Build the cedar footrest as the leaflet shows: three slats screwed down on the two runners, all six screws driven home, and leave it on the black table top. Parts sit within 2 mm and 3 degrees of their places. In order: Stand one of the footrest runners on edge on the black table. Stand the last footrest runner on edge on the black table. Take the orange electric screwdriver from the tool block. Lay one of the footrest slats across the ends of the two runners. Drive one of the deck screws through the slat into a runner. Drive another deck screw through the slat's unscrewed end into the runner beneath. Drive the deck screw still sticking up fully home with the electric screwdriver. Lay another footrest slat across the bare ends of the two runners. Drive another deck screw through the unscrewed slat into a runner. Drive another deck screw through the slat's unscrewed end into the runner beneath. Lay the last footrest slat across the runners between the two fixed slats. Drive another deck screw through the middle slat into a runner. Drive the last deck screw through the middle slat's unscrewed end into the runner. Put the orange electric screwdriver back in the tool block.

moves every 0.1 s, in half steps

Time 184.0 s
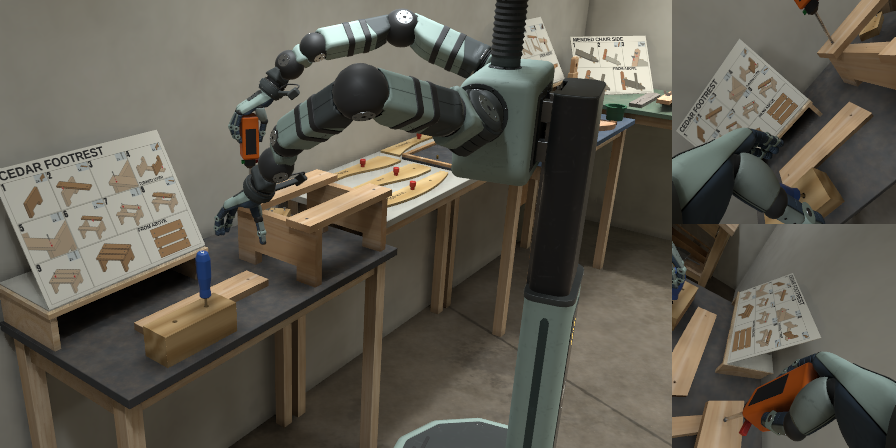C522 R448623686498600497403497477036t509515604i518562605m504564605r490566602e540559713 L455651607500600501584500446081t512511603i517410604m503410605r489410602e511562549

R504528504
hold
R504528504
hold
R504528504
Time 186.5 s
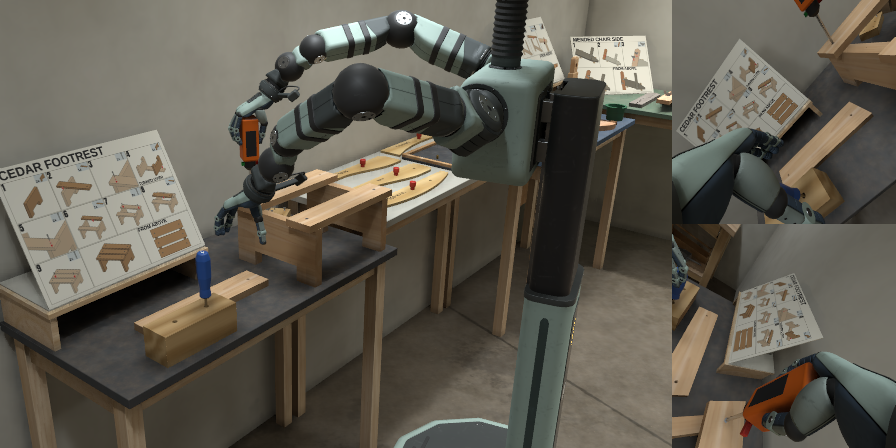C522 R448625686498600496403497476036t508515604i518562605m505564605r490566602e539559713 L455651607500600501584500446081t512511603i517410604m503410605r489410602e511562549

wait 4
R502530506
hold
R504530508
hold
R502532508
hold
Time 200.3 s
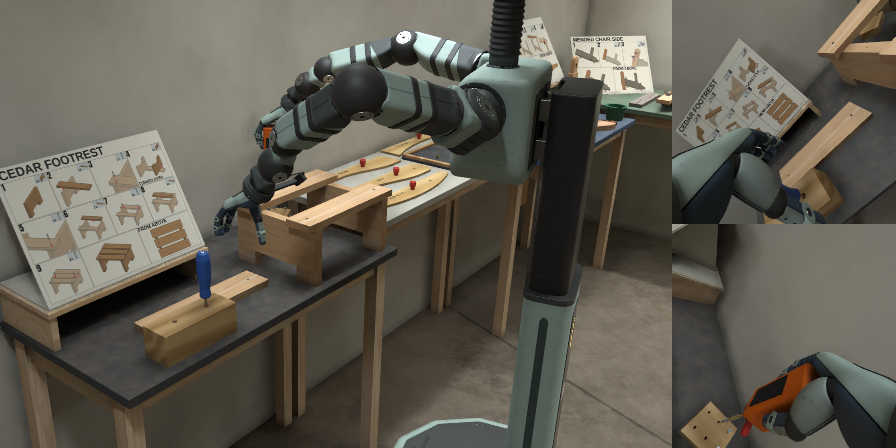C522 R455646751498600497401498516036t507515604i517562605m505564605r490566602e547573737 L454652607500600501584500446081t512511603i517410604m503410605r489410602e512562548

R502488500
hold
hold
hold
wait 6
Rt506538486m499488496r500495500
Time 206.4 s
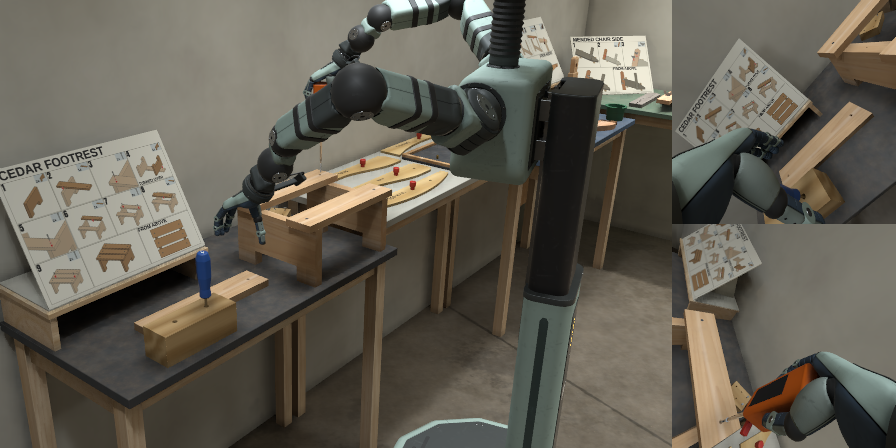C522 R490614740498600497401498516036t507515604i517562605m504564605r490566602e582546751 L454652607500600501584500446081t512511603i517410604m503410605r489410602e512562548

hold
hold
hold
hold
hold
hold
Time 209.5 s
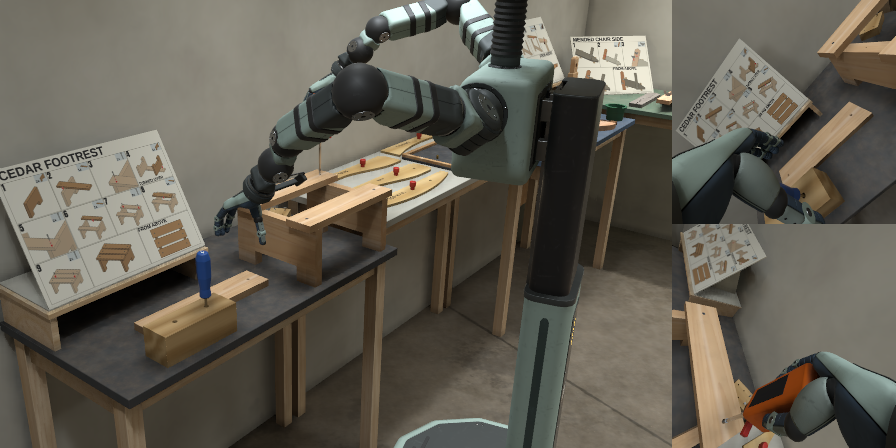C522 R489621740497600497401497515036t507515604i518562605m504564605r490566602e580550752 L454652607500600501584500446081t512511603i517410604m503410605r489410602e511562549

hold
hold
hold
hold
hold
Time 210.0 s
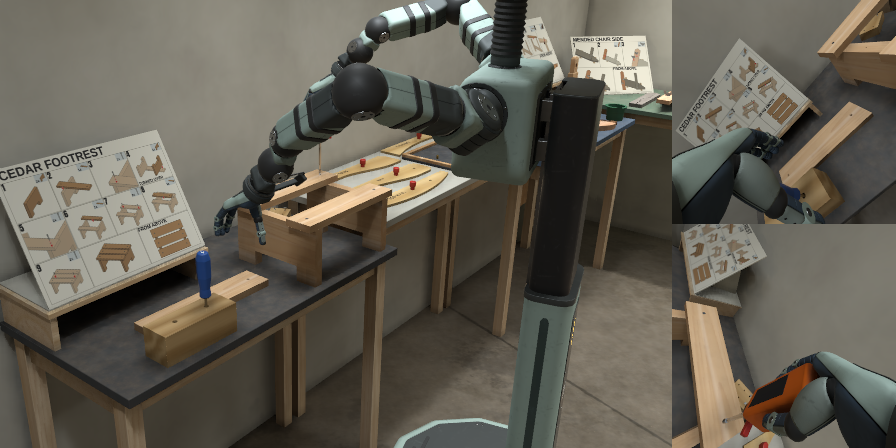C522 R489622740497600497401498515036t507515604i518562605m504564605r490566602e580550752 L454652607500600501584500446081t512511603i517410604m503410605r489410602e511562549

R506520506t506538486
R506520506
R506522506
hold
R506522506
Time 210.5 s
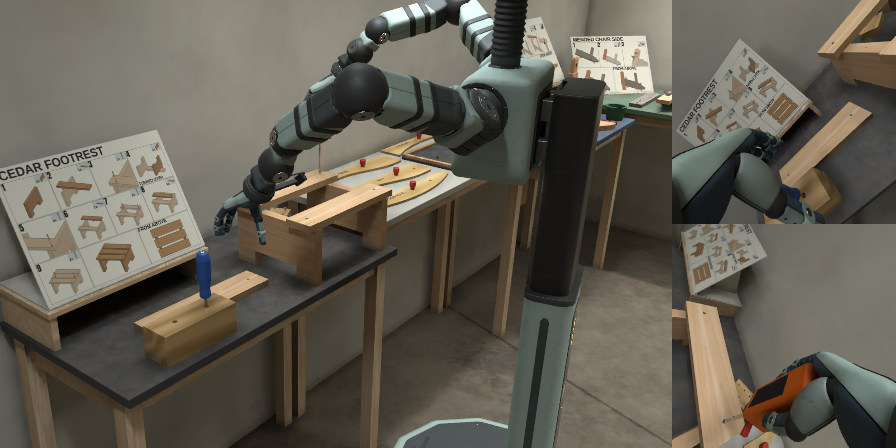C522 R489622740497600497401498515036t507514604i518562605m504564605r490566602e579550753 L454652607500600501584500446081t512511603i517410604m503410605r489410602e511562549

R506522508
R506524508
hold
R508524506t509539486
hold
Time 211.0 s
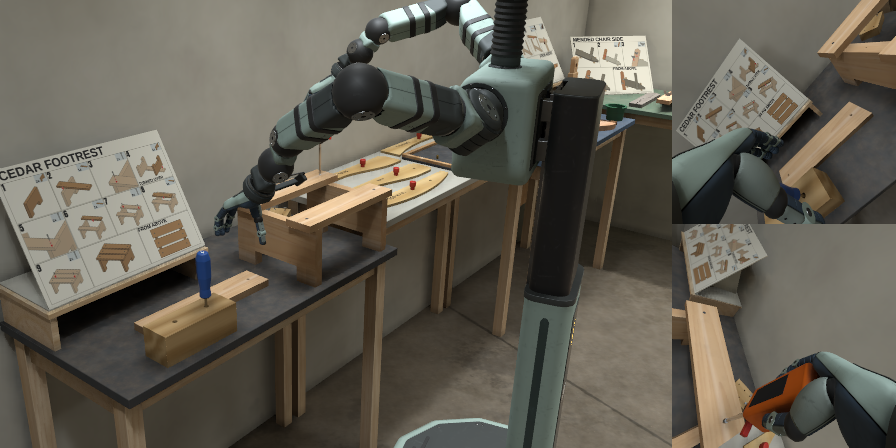C522 R489623740497600497401497515036t508514604i518562605m504564605r490566602e579550753 L454652607500600501584500446081t512511603i517410604m503410605r489410602e511562549

R506524506
R506526506
hold
hold
R506526506
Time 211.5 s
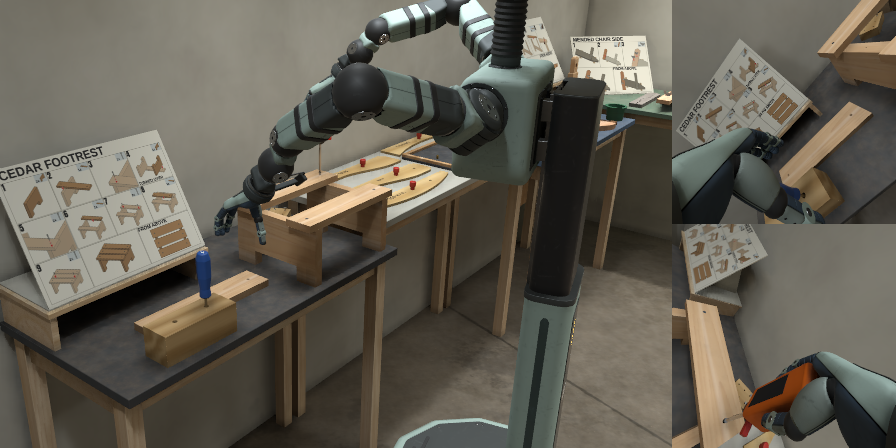C522 R489623740497600498401497515036t508514604i518562605m504564605r490566602e579550753 L454652607500600501584500446081t512511603i517410604m503410605r489410602e511562549

hold
R506526506
hold
R506526508
R506528508
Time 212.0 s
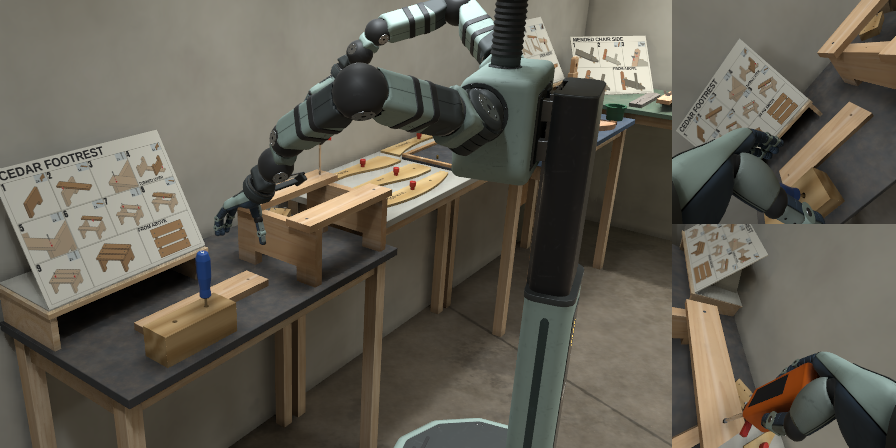C522 R489623740497600498401498515036t508514604i518562605m504564605r490566602e579550753 L454651607500600501584500446081t512511603i517410604m503410605r489410602e511562549

hold
hold
R508528506
hold
hold
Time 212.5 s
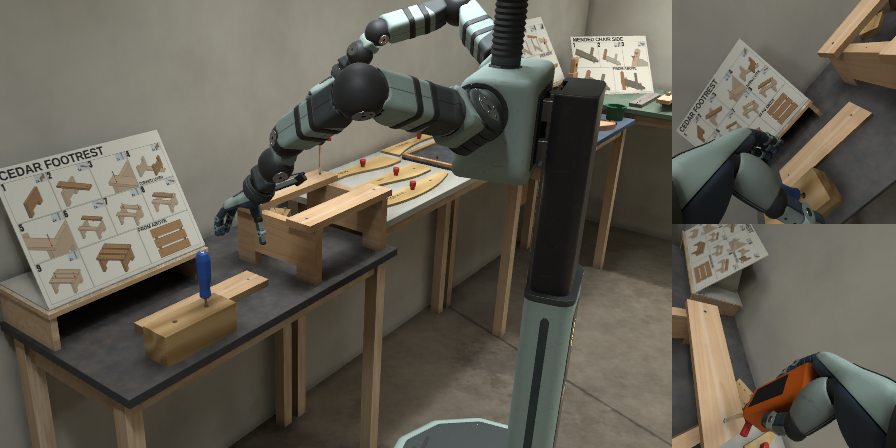C522 R489624740497600498401497515036t508514604i518562605m504564605r490566602e579551753 L454652607500600501584500446081t512511603i517410604m503410605r489410602e511562549

R506528508
hold
hold
R506528506
hold
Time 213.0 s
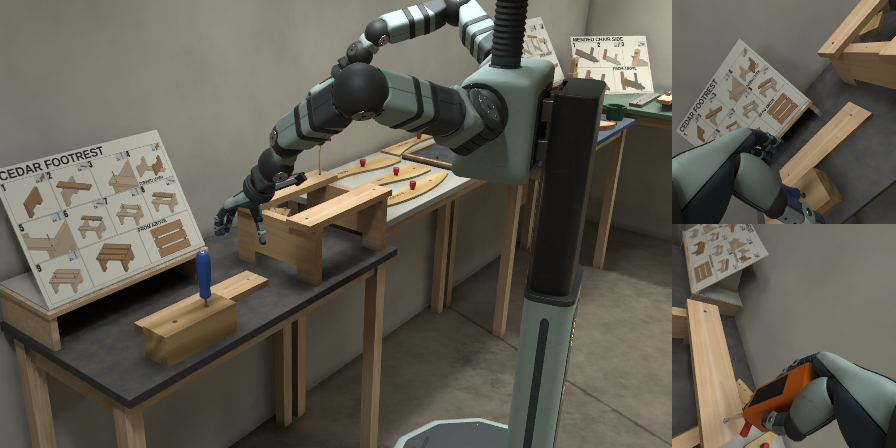C522 R489624740497600497401497515036t508514604i518561605m504564605r490566602e579551753 L455651607500600501584500446081t512511603i517410604m503410605r489410602e511562549

R508528506
hold
R508528508
R506528508
hold
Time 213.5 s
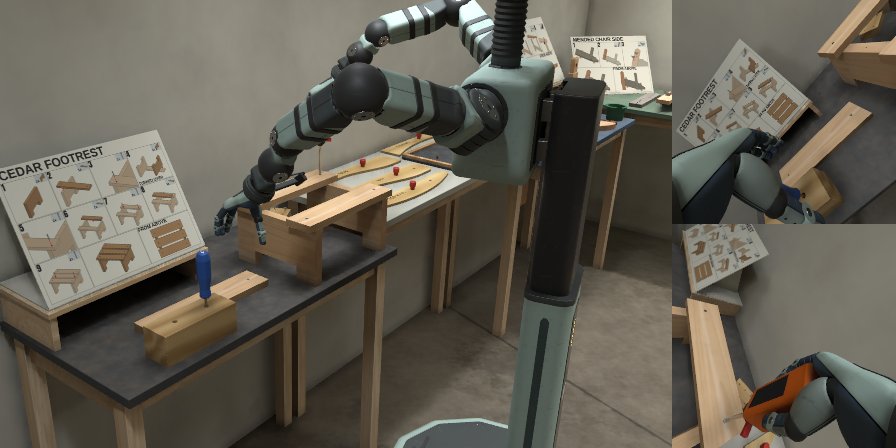C522 R489624741497600498401497514036t507514604i518561605m505563605r490566602e579551753 L454651607500600501584500446081t512511603i517410604m503410605r489410602e511562549

hold
R508528506
Rt509540485
hold
Rt509541484m499488497
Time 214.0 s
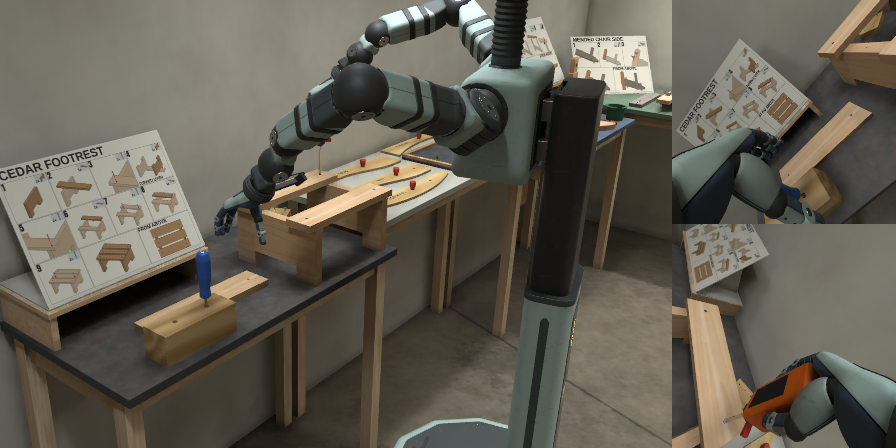C522 R489624740497600498401497514036t507514604i518561605m505564605r490566602e579551753 L454651607500600501584500446081t512511603i517410604m503410605r489410602e511562549

Rt509542483i499478493
hold
R506528508
Rt509541483
hold
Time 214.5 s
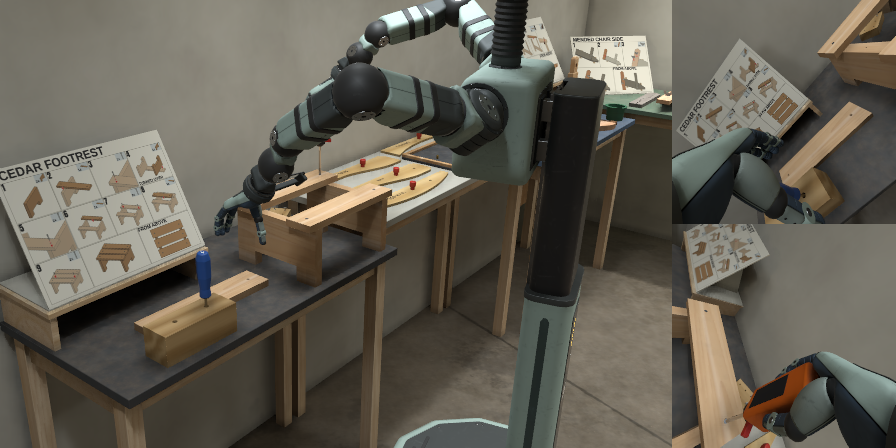C522 R489625740497600497401497514035t507514604i519561605m504564605r490567602e579551753 L455651607500600501584500446081t512511603i517410604m503410605r489410602e511562549

hold
R508528506
hold
R508528508
hold
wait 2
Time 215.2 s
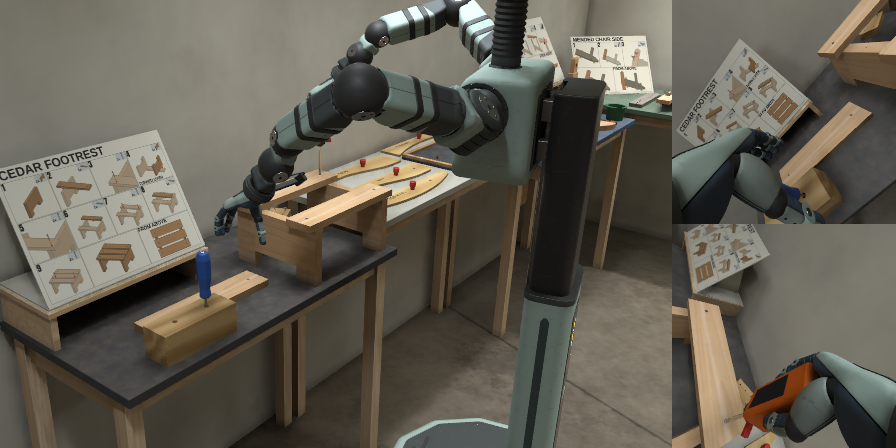C522 R489625740497600497401497514035t506514603i519561605m504564605r490567602e579551753 L455651607500600501584500446081t512511603i517410604m503410605r489410602e511562549

R508530508
hold
R508530508500504498500
hold
hold
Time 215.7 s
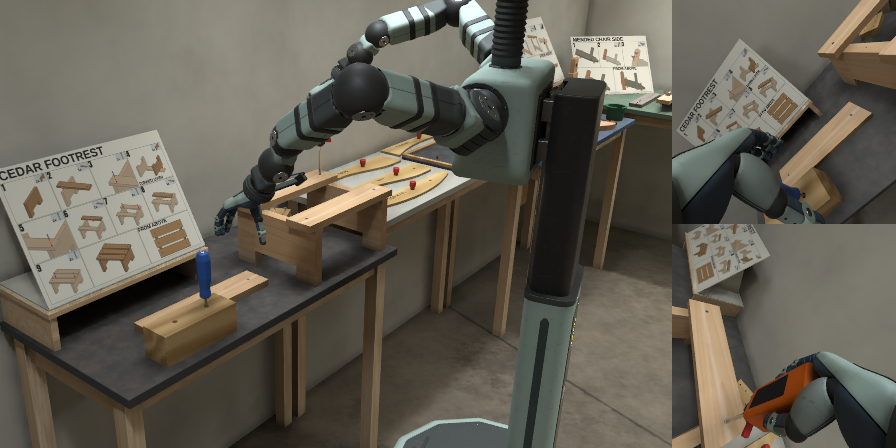C522 R489625740497600497401497513035t506514603i519561605m504564605r490567602e579551753 L455651607500600501584500446081t512511603i517410604m503410605r489410602e511562549

hold
hold
R508526508
R508522506
R506514504
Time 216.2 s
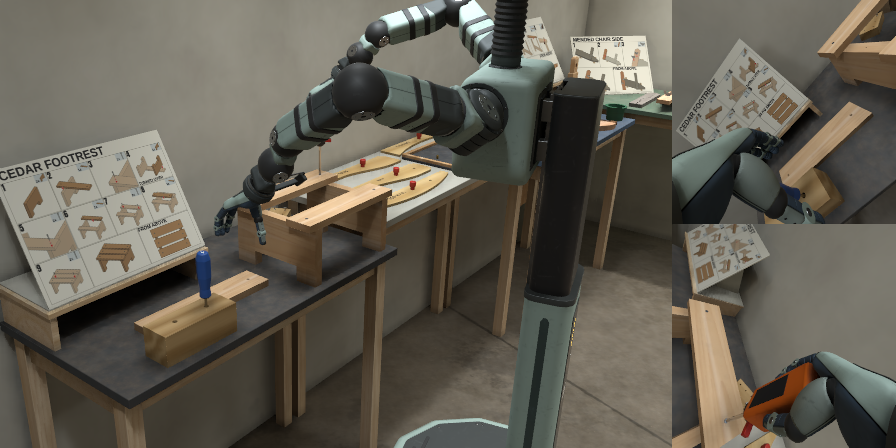C522 R489625740497600497401497514035t506515603i519561605m504564605r490567602e579551753 L454652607500600501584500446081t512511603i517410604m503410605r489410602e511562549

R506504504
R504494502
R504484500
R502470498
R500460500
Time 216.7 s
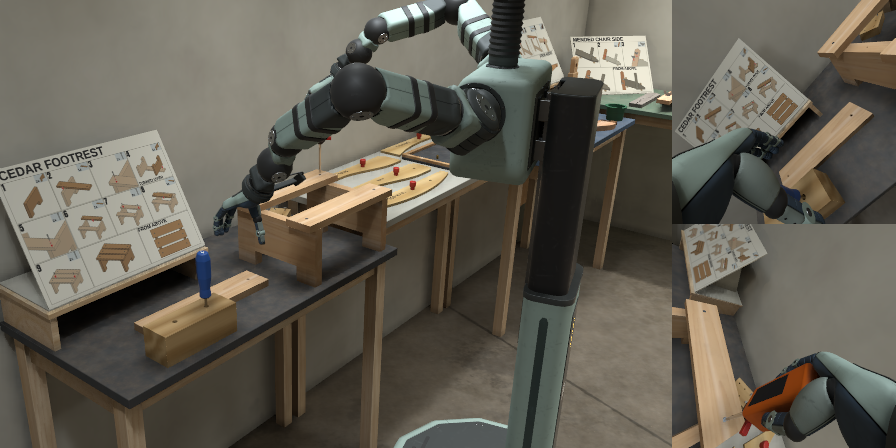C522 R489622741498600497401498515036t508515604i518562605m504564605r489566602e580549752 L454652607500600501584500446081t512511603i517410604m503410605r489410602e512562548

R500462502
R500472504t507540484
R500484502
hold
hold
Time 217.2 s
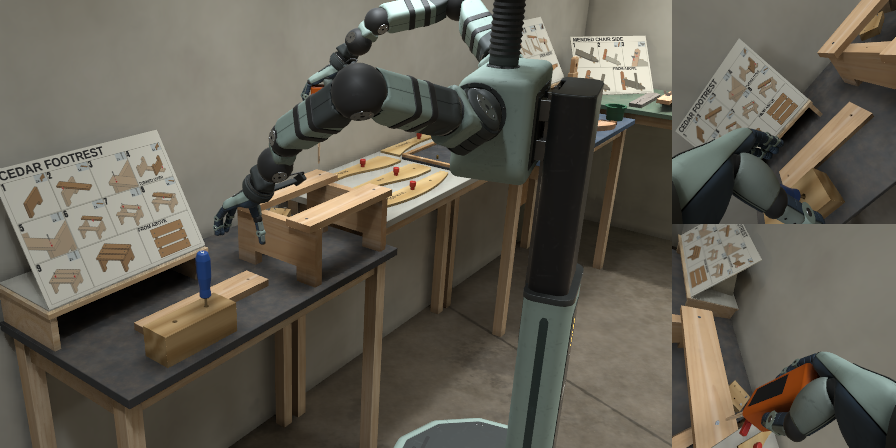C522 R488616741498600497401498516036t508515604i518562605m504564605r489566602e580547751 L454652607500600501584500446081t512511603i517410604m503410605r489410602e512562548

hold
Rt506540485
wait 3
Rt505539485i499478493
hold
hold
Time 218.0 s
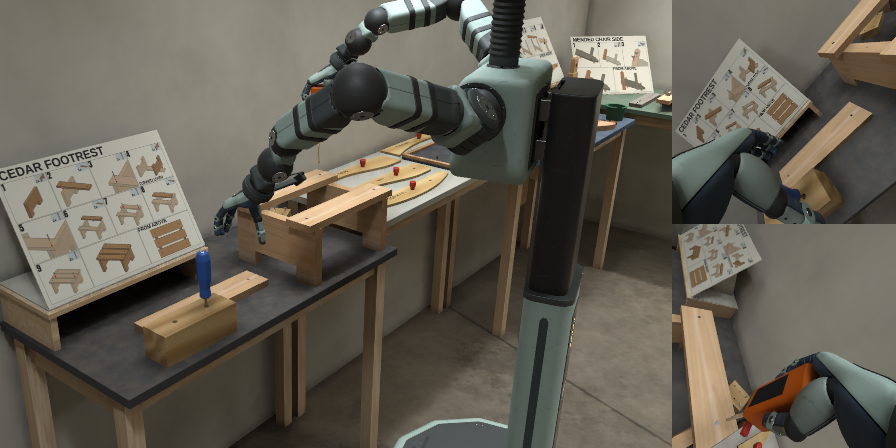C522 R488616741498600497401498516036t507515603i519562605m504564605r489566602e580547751 L454652607500600501584500446081t512511603i517410604m503410605r489410602e512562548

hold
hold
Rt505538486i498479493r501494499
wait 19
Rt504538485
hold
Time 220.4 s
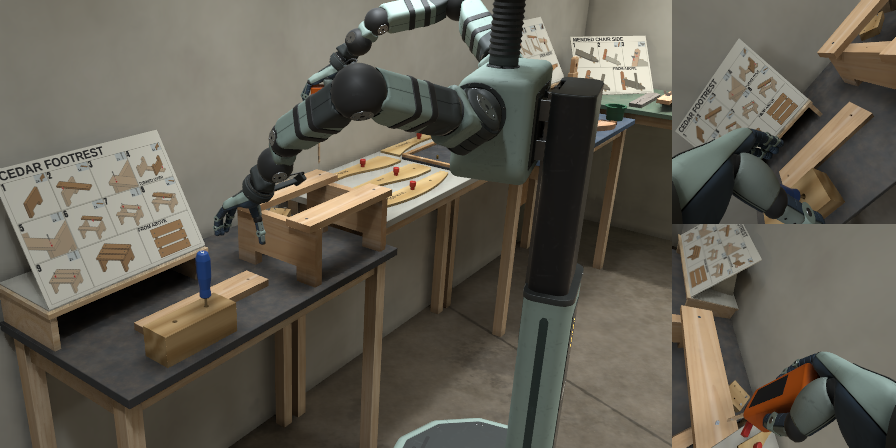C522 R488616741498600497401498516036t506515603i517562605m503564605r490566602e580547751 L454652607500600501584500446081t512511603i517410604m503410605r489410602e512562548

hold
hold
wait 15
R518492511 L490510510
R533486521500502500500t506538486r500494499 L473524523500502500500
R555480538502504500500e549508522 L455540538498504500500
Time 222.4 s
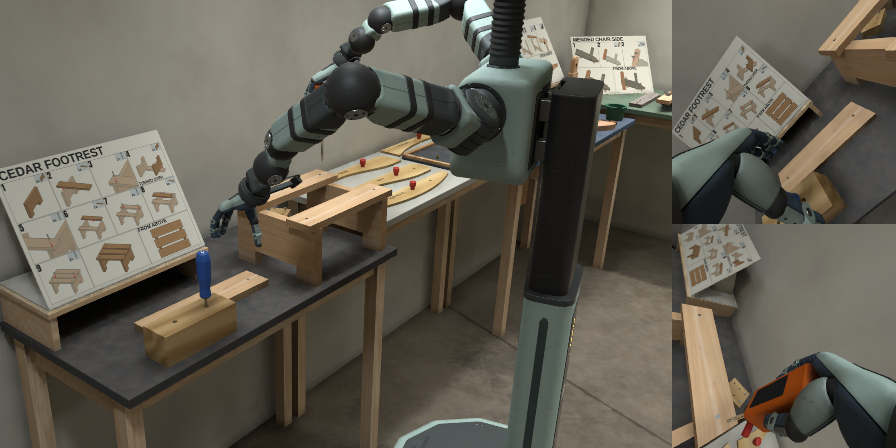C522 R492615744498600498401498516036t506515603i517562605m503564605r490567602e584547752 L451655609501600501584500445081t512511603i517410604m503410605r489410602e508562553

R570478548502504498500 L440552550500506502500
R576474553502504498500 L436558556500506502500
R578472551502504498500 L438558554500506502500
R576474549502506498500 L444562548500506502500
R570476544 L453568538502506502500
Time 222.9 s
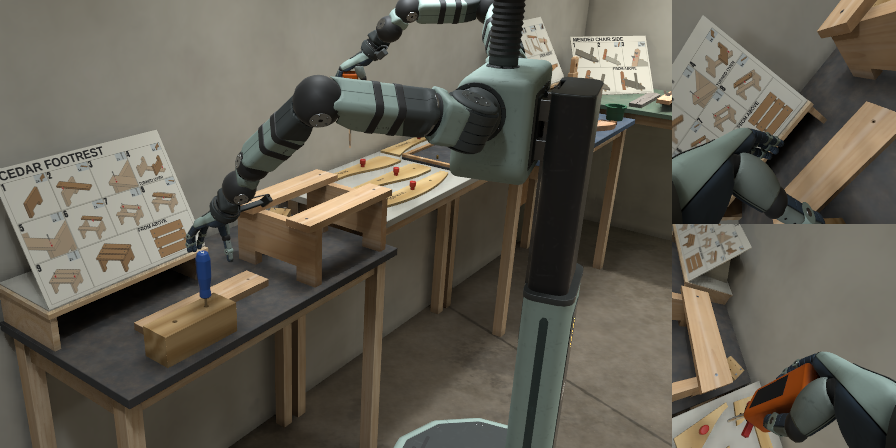C522 R511609758499600499402499521036t506515603i517562605m503564605r489567602e605550758 L434671624500600499580499441081t512511603i517410604m503410605r489410602e493574575

R555480532500502498500 L469580523502506502500
R535486519500502498500 L486586510500504502500
R518492509502502498500 L494572500
L498548496500502502500
L502522496
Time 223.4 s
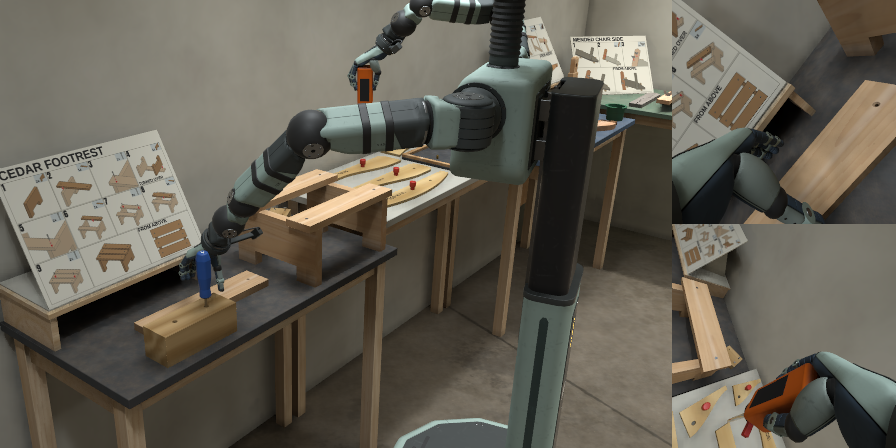C522 R520607764500600500403500522036t506515603i517562605m503564605r489567602e612553759 L429691627500600500578500438081t512511603i517410604m503410605r489410602e491592586

R502494496
hold
L502498498
hold
hold
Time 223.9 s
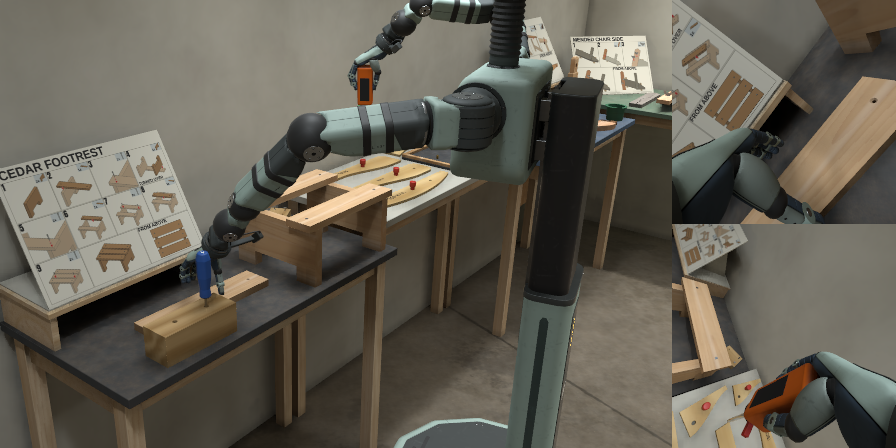C522 R520606763500600500403500522036t506515603i517562605m503564605r489567602e612553759 L429692627499600500578500437081t512511603i517410604m503410605r489410602e491592586

R500496496 L500498498
L500500498
hold
hold
hold
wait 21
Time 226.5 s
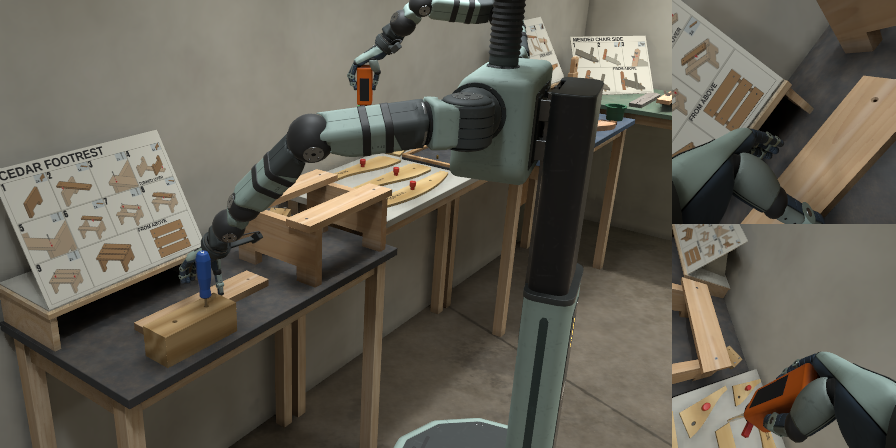C522 R519606763500600500403500522036t506515603i517562605m503564605r489567602e612553759 L429692627499600499578500437081t512511603i517410604m503410605r489410602e491593586

Rt505537486i500479493r500495499 L502512498
L504526498502502498500
L504536498
L502536498
L502528498
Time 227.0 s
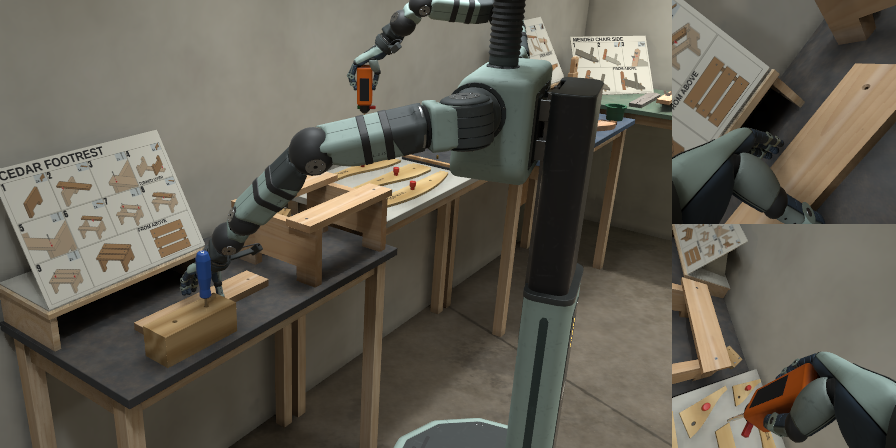C522 R519606763500600500403500522035t506515603i518562605m503564605r489567602e612553759 L429700627501600500577500437081t512511603i517410604m503410605r489410602e491600588

L502516498
L502506498
hold
hold
Lt500492501i500507501m501502500r500502500
Lt500489501i500510501m501506500r500505500
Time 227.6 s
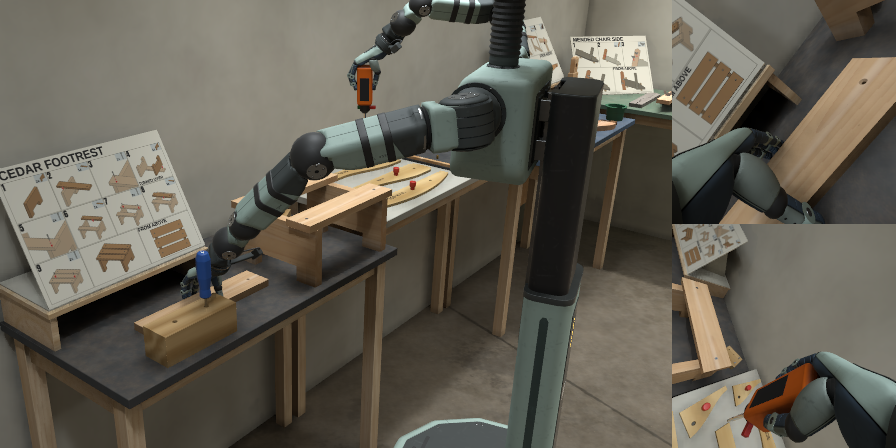C522 R519606763500600500403500522035t506515603i518562605m503564605r489567602e612553759 L429702627500600500577500437081t512509603i517412604m503411605r489410602e492602589

Lt500487501i500512501m500509500r500508500
Li500502501m500510501r500510500
Lt500498501m500511500r500511500
Lt500494501i500506501m500501500r500501500
Lt500487501i500508501r500501500
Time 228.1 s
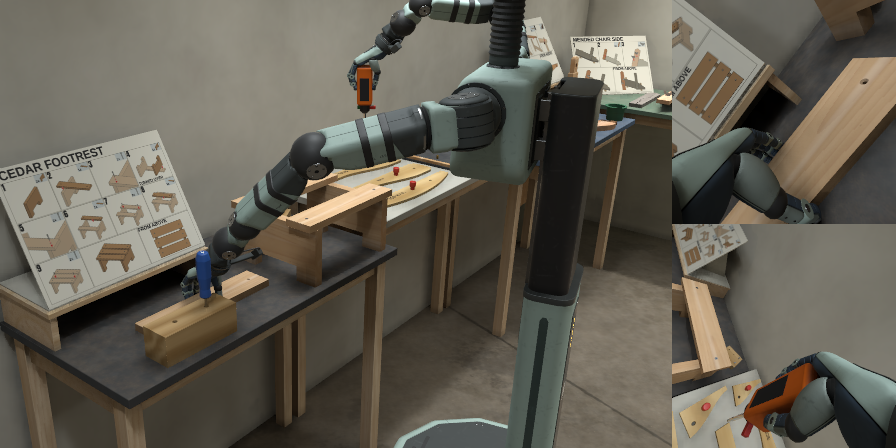C522 R519606763500600500403500522035t506515603i518562605m503564605r489567602e612553759 L429702627500600500577500437072t513504604i517419606m503420605r489420602e492602589

Lt500480501i500509500m500499500
Lm500502500
Lt500483501
Li500510501
L502492498m500503500r500503501
L502482498
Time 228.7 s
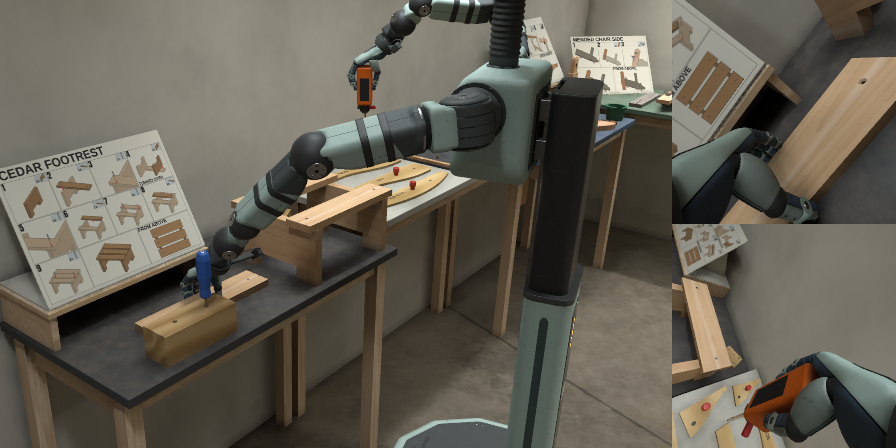C522 R519606763500600500403500522035t506515603i518562605m503564605r489567602e612553759 L429701627501600500577500437070t513501604i518419605m503418605r489418602e492602589

L502466498
L502452498r501501500e495464484
L502450498e497464482
L502458498
L502476500
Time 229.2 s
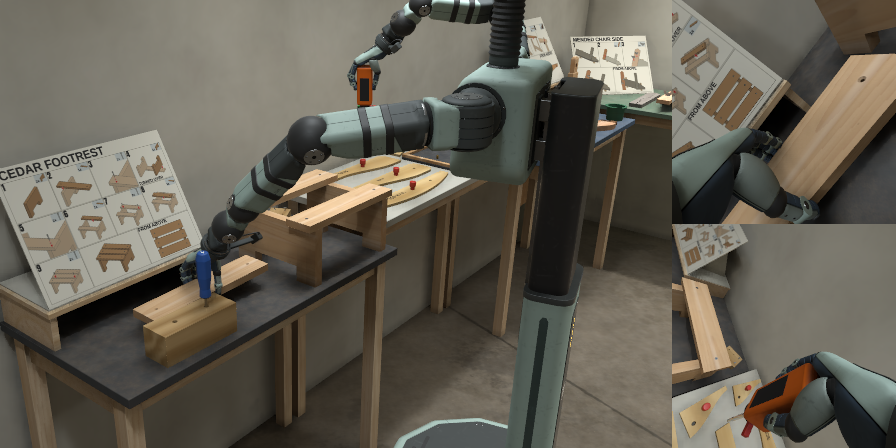C522 R519606763500600500403500522035t506515603i518562605m503564605r489567602e612553759 L429691627500600500577500437070t513501604i518419605m503418605r490418602e491593585

L502492498
hold
hold
L502474500
L500448500498498500500
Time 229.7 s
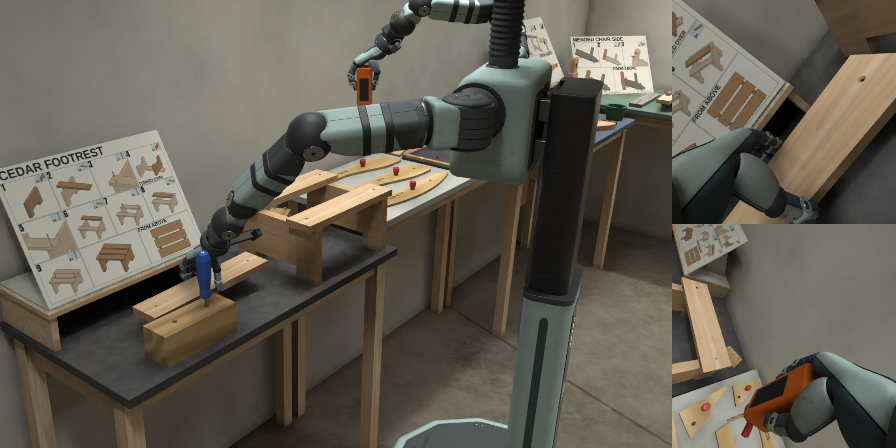C522 R519606763500600500403500522035t506515603i518562605m503564605r489567602e612553759 L429689627501600500577500437070t513501604i518419605m503418605r490418602e491590584

L498420502
L498402504498500502500
L498394508498500502500
L504402512496500500500
L515418523
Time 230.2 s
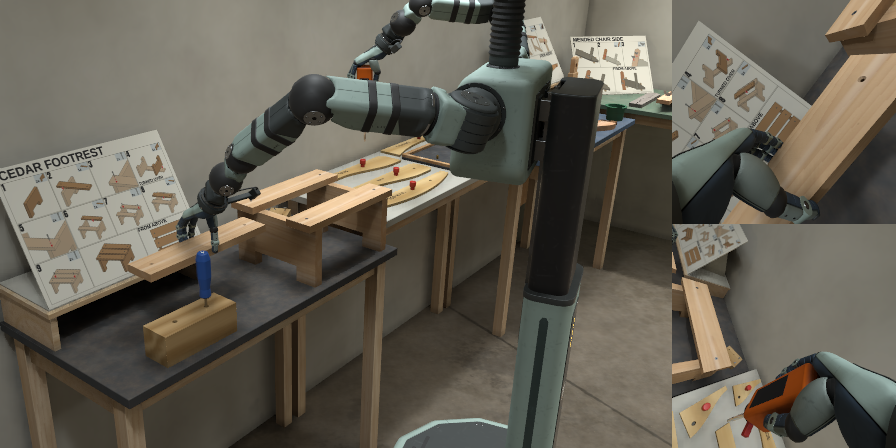C522 R519606763500600500403500522035t506515603i518562605m503564605r489567602e612553759 L428664629500600498578499437070t513501604i518419605m503418605r490418602e493571581

L525434535e510458504
L538450547e508466510
L550468558500498500500e505472520
L560482568
L565494574
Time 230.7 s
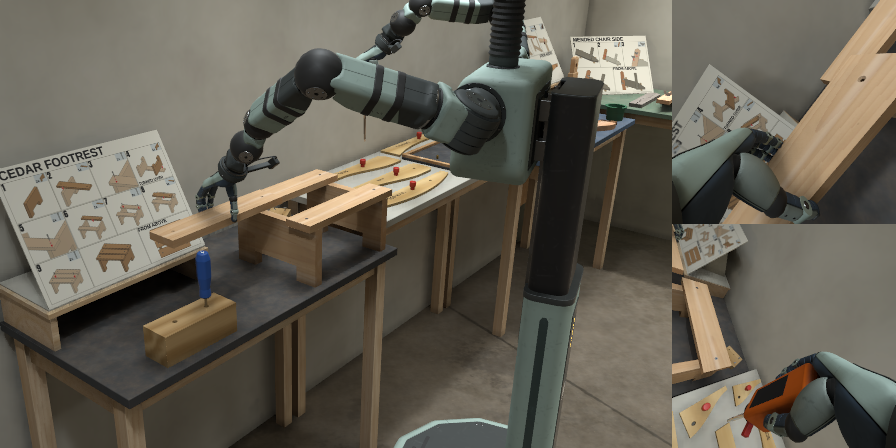C522 R519606763500600500403500522035t506515603i518562605m503564605r489567602e612553759 L439653643500600497578499438070t513501604i518419605m503418605r490418602e495562585

R502496498 L571498581
L571498579
L571498581
L571498579
L571500577t500485500i499511501m501504500r499502500e506502568
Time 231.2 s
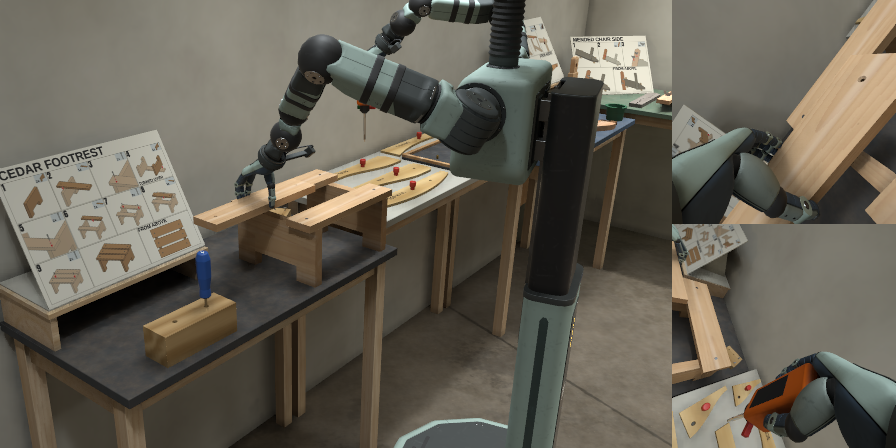C522 R519606763500600500403500522035t506515603i518562605m503564605r489567602e612553759 L458653666500600497578498438070t513501604i518419605m503418605r490418602e495558601

L569500578e508506570
L569498578
L569498576
L569500576
Rt506537487i499480494m500487496r500495500 L568502572
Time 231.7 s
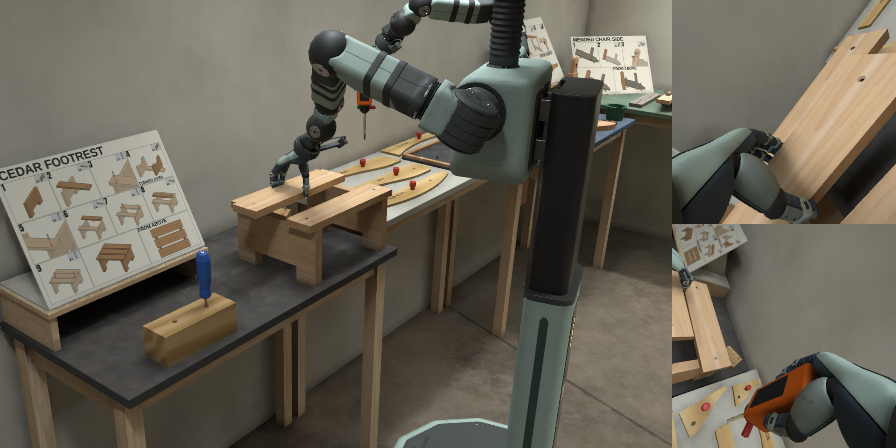C522 R519606763500600500403500522035t506515603i518562605m503564605r489567602e612553759 L477654688500600497578498438070t513501604i517419605m504418605r489418602e500559622

L560508566
L550512556
L535510539
L521506523
L512502510
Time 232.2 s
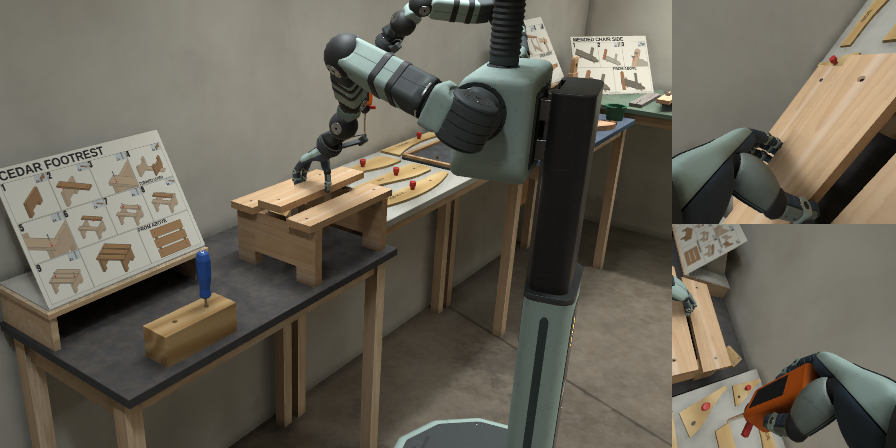C522 R519606764500600500403500522036t506515603i518562605m503564605r489567602e612553759 L488657701500600497579498438070t513501604i517419605m504418605r489418602e506563636

hold
hold
hold
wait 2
R502496496 L500496494
hold
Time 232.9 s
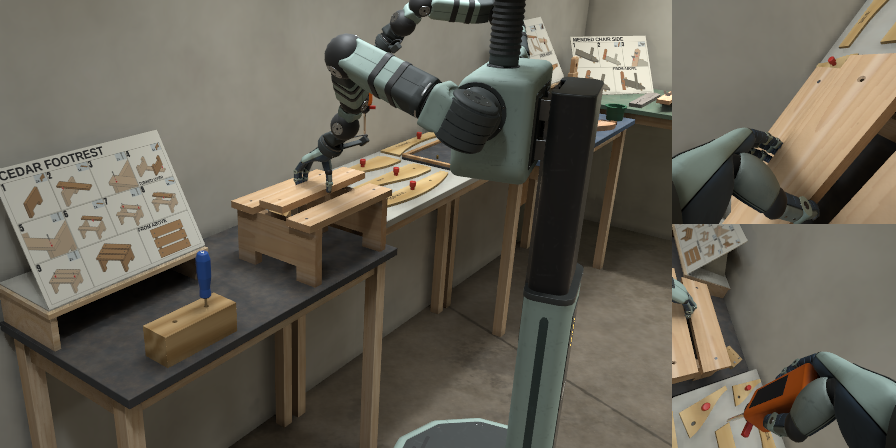C522 R519606763500600500403500522036t506515603i518562605m503564605r489567602e612553759 L489657702500600497579498438070t513501604i517419605m504418605r489418602e507563636

Lt499485500i500512501m500503500r501502500
hold
hold
L500500498500502500500
L500504498
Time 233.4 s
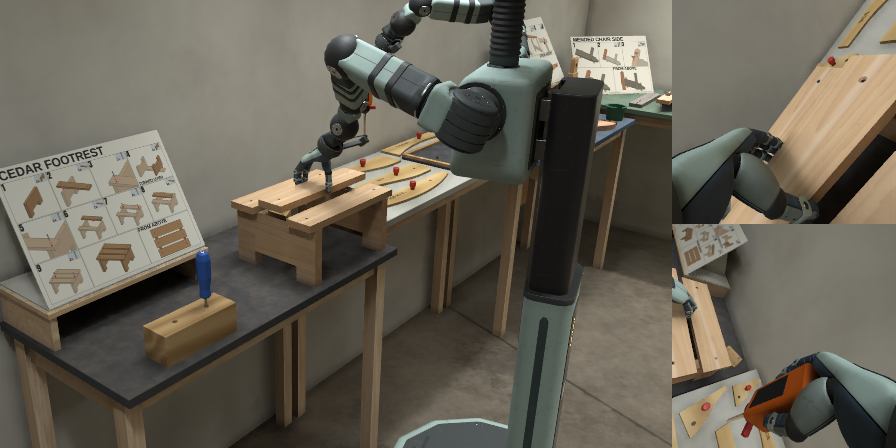C522 R519606763500600500403500522036t506515603i518562605m503564605r489567602e612553759 L489658702500600497578498437070t512501604i518419605m504418605r490418602e506563636

L498510498
L498514498
L500514498
L502514496
L502512496
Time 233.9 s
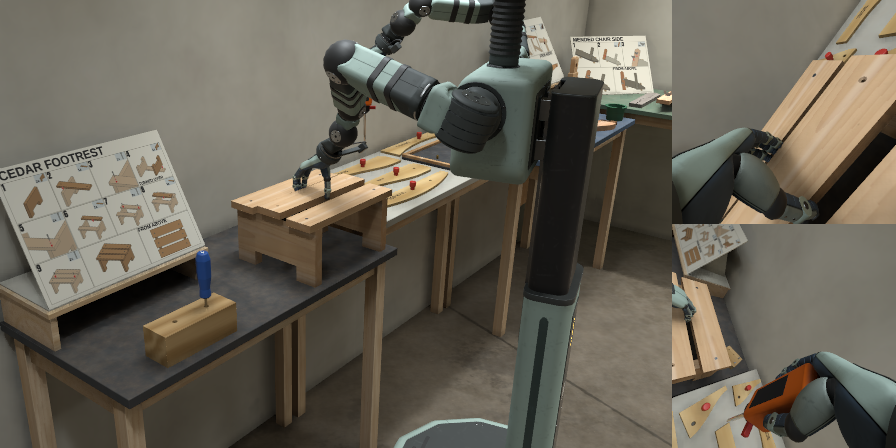C522 R519606763500600500403500522036t506515603i518562605m503564605r489567602e612553759 L488662702500600497578498437070t512501604i518419605m504418605r490418602e506566637

L502506496t501486500m499504500r500503501
hold
L502498498
hold
Lr500501500
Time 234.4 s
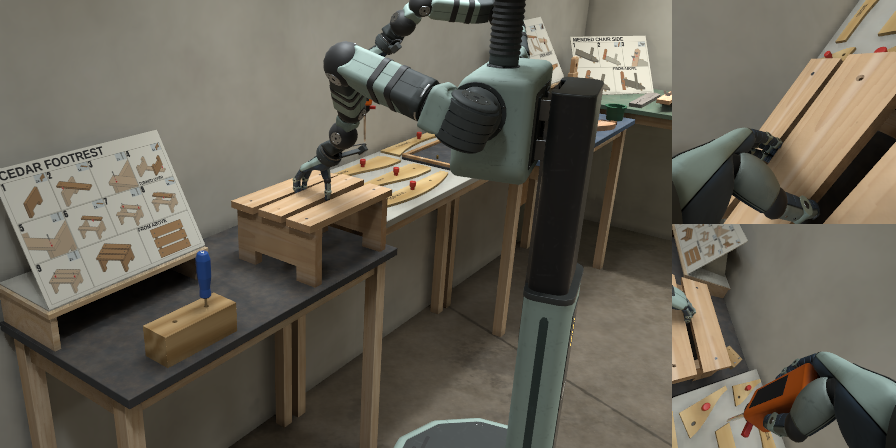C522 R519606763500600500403500522036t506515603i518562605m503564605r489567602e612553759 L488663702500600497578498437070t513501604i518419605m503418605r490418602e506567638

hold
L502498496498502502500
hold
L502496496498500502500
L500496496498500502500t499486500m501504500
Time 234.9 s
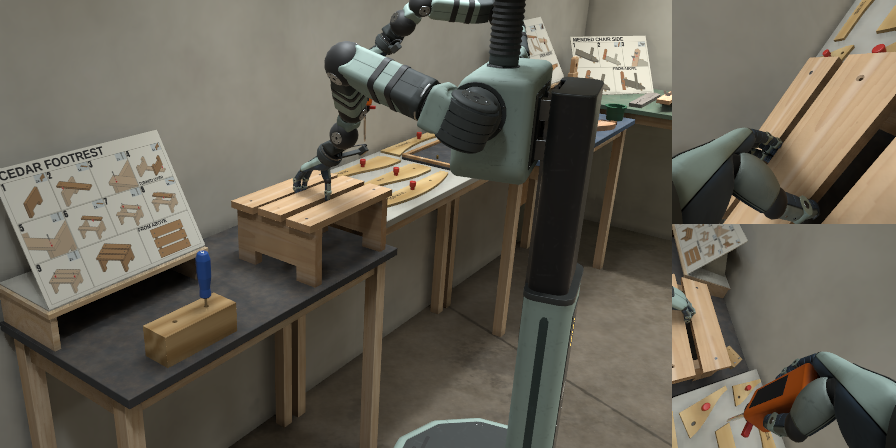C522 R519606763500600500403500522036t506515603i518562605m503564605r489567602e612553759 L488663702499600495577498437070t513501604i518418605m503418605r490418602e507567638

hold
L502498496
L502500496
hold
L502500496
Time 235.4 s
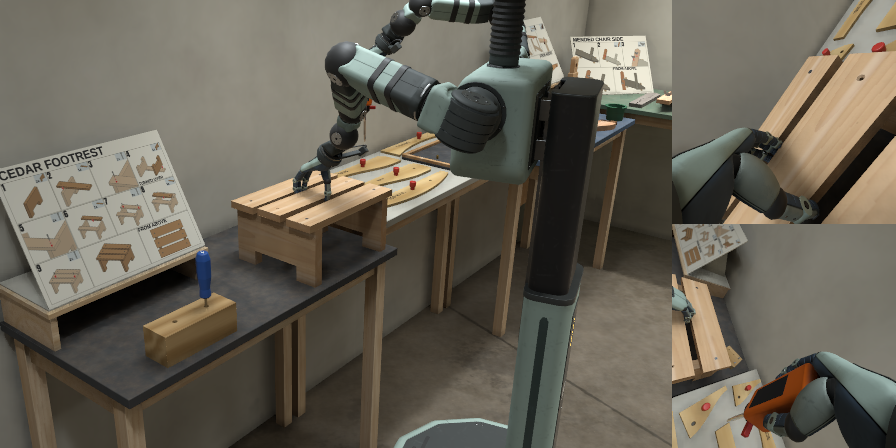C522 R519606763500600500403500522036t506515603i518562605m503564605r489567602e612553759 L488664702498600495577498437070t513501604i518419605m504418605r490418602e507567639

L502502498
hold
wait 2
L502498496
Rr501494499 L502496496
Le496508498
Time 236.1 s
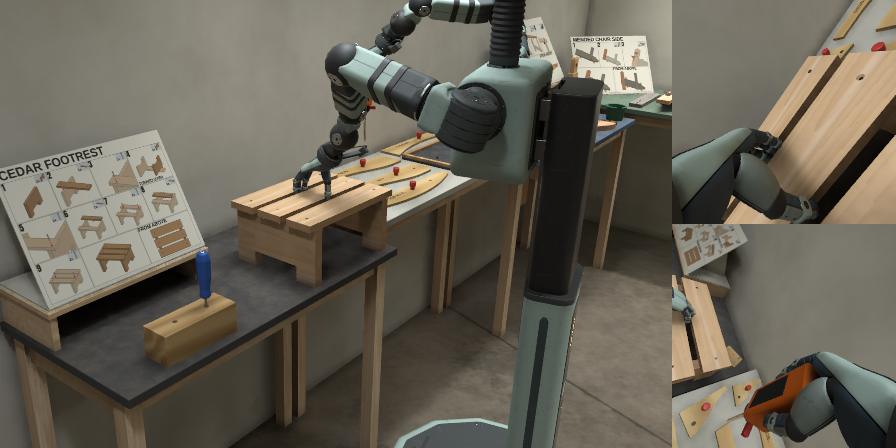C522 R519606763500600500403500522036t506515603i518562605m503564605r489567602e612553759 L488664702498600495577498437070t513501604i518418605m504418605r490418602e507568639

L502496496
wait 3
L502498498
L502500498
hold
hold
L502498496
L502496496500498500500
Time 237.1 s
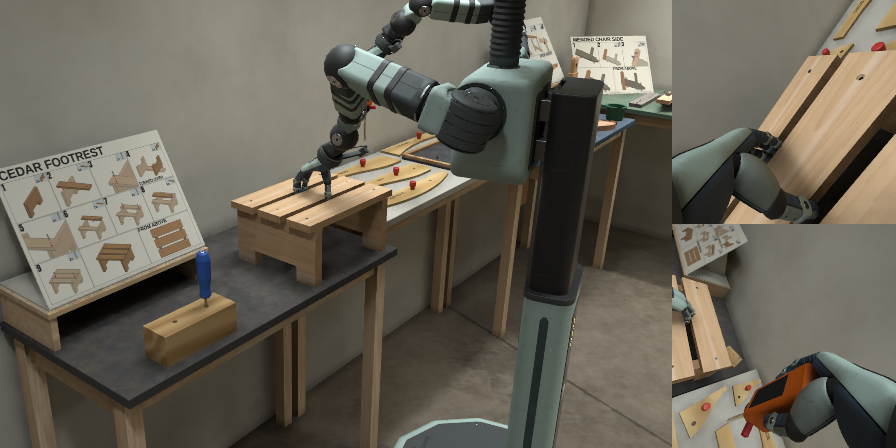C522 R519606763500600500403500522036t506515603i519562605m503564605r489567602e612553759 L488664702498600495577498437070t513501604i518418605m504418605r490418602e506568638

hold
L500494498
hold
hold
L502498496
hold
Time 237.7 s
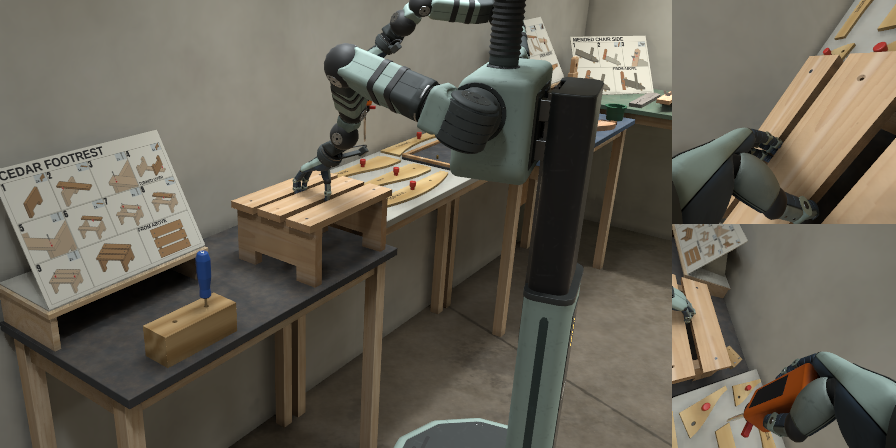C522 R519606763500600500403500522036t506515603i519562605m503564605r489567602e612553759 L488664702498600495578498437070t513501604i518418605m504418605r490418602e506568638

L502500496
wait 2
L502500496t500489500i499509501m499503500
Lt500496500i500503500m500501500r500501500
Lt500501500i500499500m500499500r500499500
hold
Lt500501500m500499500r500499500
Lt500501500i500500501r500499500
Lt500503500i500497500m500497500r500497500
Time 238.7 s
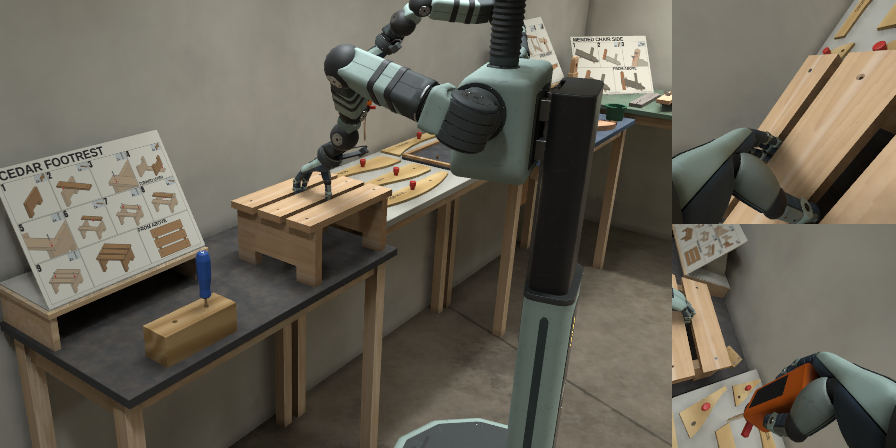C522 R519606763500600500403500522036t506515603i519562605m503564605r489567602e612553759 L488664702498600495578498437075t513503604i518416605m504416605r489416602e506568638

Lt500506500i500496500m500495500r500495500
L500498498t500504500i500498500m500495500r500497500
Lt500501500i500501500m500495500r501500500
Li500502501r500502500
L500496498m500495500
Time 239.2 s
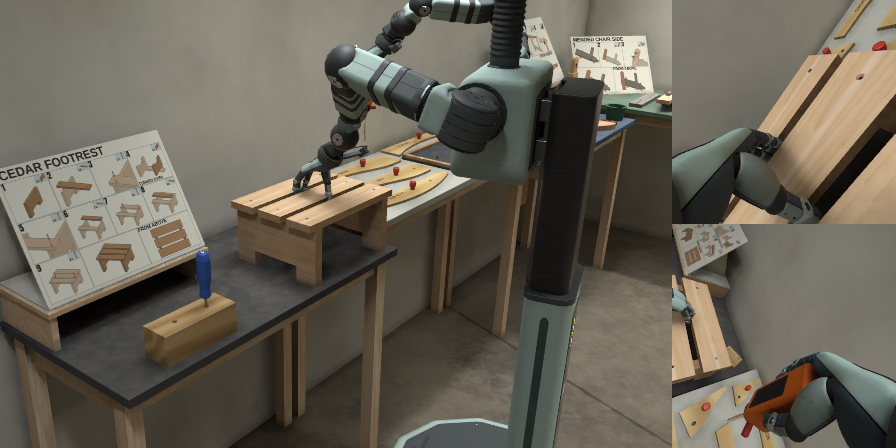C522 R519606763500600500403500522036t506515603i519562605m503564605r489567602e612553759 L488664702498600495578498437080t512506604i518414605m504413606r490414602e506569639

L500492498i500501500
L500486498
L500482498
L502472496m500497499
L502462496
